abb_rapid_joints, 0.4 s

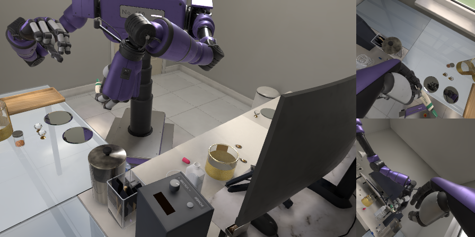R joints 13 46 8 131 100 -39 -43, 666 -280 365, 62 60 -50, 16 53 83, 23, tips 26 57 218, 41 107 219, 11 106 219, -17 70 115, -37 68 104. L joints 87 7 -56 60 79 -100 71, 826 -53 275, -58 -47 -66, -73 -7 69, 0, tips 26 -69 217, 41 -93 219, 11 -93 218, -18 -75 98, -39 -73 89. Torso joints 375. Camera 1797 235 806, -85 3 -53, -4 99 11
T_ROB_R: MoveAbsJ [13.3,45.6,7.8,130.7,99.8,-38.9,-43.2], vmax, fine, tool0;
T_ROB_R: g_MoveTo 23.4;
T_ROB_R: Set_thumb [26.4,56.9,217.8];
T_ROB_R: Set_index [41.4,106.9,219.1];
T_ROB_R: Set_middle [10.7,106.2,218.9];
T_ROB_R: Set_ring [-17.2,70.3,115.4];
T_ROB_R: Set_little [-37.0,68.4,104.0];
T_ROB_L: MoveAbsJ [86.9,6.7,-55.8,60.2,79.0,-99.9,70.8], vmax, fine, tool0;
T_ROB_L: g_MoveTo 0.0;
T_ROB_L: Set_thumb [26.0,-68.9,216.9];
T_ROB_L: Set_index [41.4,-92.9,218.9];
T_ROB_L: Set_middle [11.3,-93.1,218.3];
T_ROB_L: Set_ring [-17.6,-75.2,97.8];
T_ROB_L: Set_little [-38.9,-73.5,88.8];
Set_torso [375.2];

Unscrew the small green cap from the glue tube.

T_ROB_R: MoveAbsJ [16.1,42.4,4.6,127.5,101.1,-41.2,-53.7], vmax, fine, tool0;
T_ROB_R: Set_thumb [26.3,57.0,217.1];
T_ROB_R: Set_middle [10.7,106.4,219.0];
T_ROB_R: Set_ring [-17.3,70.4,114.8];
T_ROB_R: Set_little [-37.1,68.5,103.3];
T_ROB_L: MoveAbsJ [84.8,3.2,-53.9,59.7,80.7,-97.3,90.1], vmax, fine, tool0;
T_ROB_L: Set_thumb [28.0,-89.6,209.5];
T_ROB_L: Set_index [39.4,-84.9,215.4];
T_ROB_L: Set_middle [10.6,-85.1,215.0];
T_ROB_L: Set_ring [-18.3,-75.2,98.1];
T_ROB_L: Set_little [-37.7,-72.8,88.6];
